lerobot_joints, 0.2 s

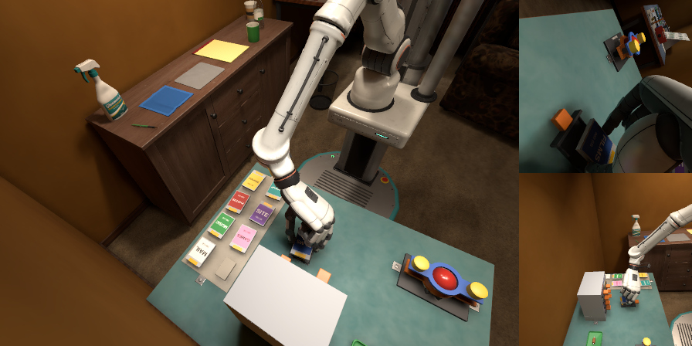R joints 6 37 100 -105 -61 35, 665 89 45, 42 9 -90, -25 97 -2, 30, tips 22 31 177, 22 100 178, 9 64 89, -14 61 79, -31 59 72. Torso joints 522. Base. Camera 939 200 719, -46 -43 -78, -61 79 -7
{"j1.pos": 6.2, "j2.pos": 36.8, "j3.pos": 100.4, "j4.pos": -105.0, "j5.pos": -61.0, "j6.pos": 35.3, "grip.pos": 22, "thumb_x.pos": 21.6, "thumb_y.pos": 30.7, "thumb_z.pos": 176.5, "index_x.pos": 21.7, "index_y.pos": 100.0, "index_z.pos": 178.1, "middle_x.pos": 9.0, "middle_y.pos": 64.0, "middle_z.pos": 88.8, "ring_x.pos": -14.2, "ring_y.pos": 61.0, "ring_z.pos": 79.5, "little_x.pos": -31.0, "little_y.pos": 59.2, "little_z.pos": 72.1, "t1.pos": 521.9, "forward.pos": 0.0, "left.pos": 0.0, "turn_left.pos": 0.0}

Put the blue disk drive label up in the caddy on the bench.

{"j1.pos": 6.4, "j2.pos": 37.2, "j3.pos": 100.1, "j4.pos": -104.5, "j5.pos": -61.8, "j6.pos": 35.3, "grip.pos": 11, "thumb_x.pos": 22.6, "thumb_y.pos": 50.1, "thumb_z.pos": 172.6, "index_x.pos": 24.0, "index_y.pos": 80.9, "index_z.pos": 174.0, "middle_x.pos": 9.0, "middle_y.pos": 64.0, "middle_z.pos": 88.7, "ring_x.pos": -14.4, "ring_y.pos": 61.3, "ring_z.pos": 79.1, "little_x.pos": -30.4, "little_y.pos": 59.2, "little_z.pos": 72.1, "t1.pos": 521.9, "forward.pos": 0.2, "left.pos": 0.0, "turn_left.pos": 0.0}
